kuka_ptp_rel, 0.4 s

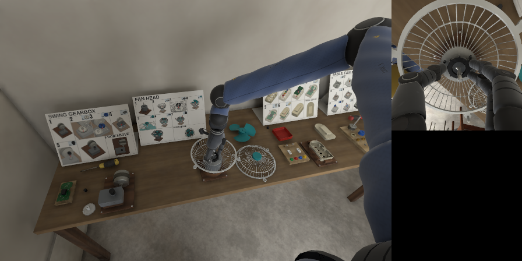R joints 97 41 -125 110 -58 -6 -158, 686 -243 129, 3 2 -100, 70 -72 0, 49, tips 0 -34 177, 15 37 178, -15 37 178. Torso joints 893. Base. Camera 137 -25 892, 69 -16 -71, -23 -97 0

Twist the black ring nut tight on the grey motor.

PTP_REL {A1 -2.82, A2 0.57, A3 4.40, A4 -0.04, A5 -4.04, A6 -2.24, A7 38.35}
GRIP(0.0)
SET_thumb({thumb_x 0.0, thumb_y 17.8, thumb_z -6.7})
SET_index({index_x 0.0, index_y -13.7, index_z -4.0})
SET_middle({middle_x 0.0, middle_y -14.4, middle_z -4.3})
